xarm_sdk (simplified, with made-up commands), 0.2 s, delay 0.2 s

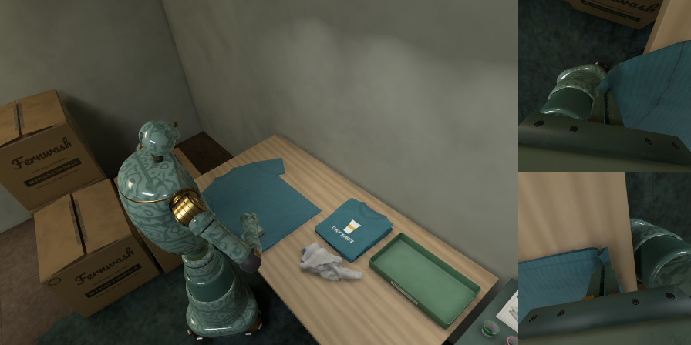R 270 -173 42, -1 0 -100, -100 -7 1, 4. L 113 308 42, -1 0 -100, 100 7 -1, 4. Base. Camera -46 -1101 1428, 31 68 -67, 84 -52 -14
right.set_servo_cartesian([269.6, -172.9, 42.3, 179.7, -0.1, -86.0])
right.set_gripper_position(34)
left.set_servo_cartesian([113.3, 308.3, 42.1, -179.2, -0.1, 94.0])
left.set_gripper_position(33)
base.move(0.0, 0.0, 0.0)

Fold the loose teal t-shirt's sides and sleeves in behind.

right.set_servo_cartesian([216.3, -176.5, 42.8, 179.5, -0.2, -86.0])
right.set_gripper_position(42)
left.set_servo_cartesian([59.9, 304.2, 42.6, -179.0, -0.1, 94.0])
left.set_gripper_position(42)
